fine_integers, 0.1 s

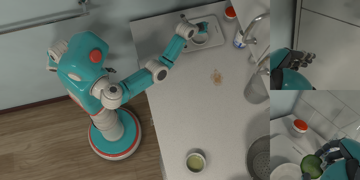R 556 -194 1045, 32 22 -92, 82 -55 16, 16, tips 10 14 73, 11 50 73, 4 29 45, -6 27 40, -14 27 36. L 185 83 704, 16 -88 -45, -97 -21 7, 63, tips 10 8 81, 14 -69 82, 3 -70 83, -8 -70 80, -19 -69 68. Camera -119 -518 2201, 21 28 -94, 67 -74 -7
55582,-19446,104532,-26574,-14783,-6199,1582,1024,1366,7284,1092,4983,7261,404,2893,4500,-643,2738,3981,-1420,2669,3600,18539,8334,70373,17418,-13404,10058,6340,994,757,8135,1394,-6941,8211,261,-6972,8271,-830,-7025,8021,-1857,-6864,6761

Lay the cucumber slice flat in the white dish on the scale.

55574,-19434,102460,-26576,-14775,-6190,141,1053,1774,7188,1133,4643,7186,402,2892,4564,-649,2749,3977,-1399,2672,3596,18489,8396,68323,17418,-13413,10071,6340,994,756,8135,1394,-6941,8211,261,-6972,8271,-831,-7025,8021,-1857,-6864,6761
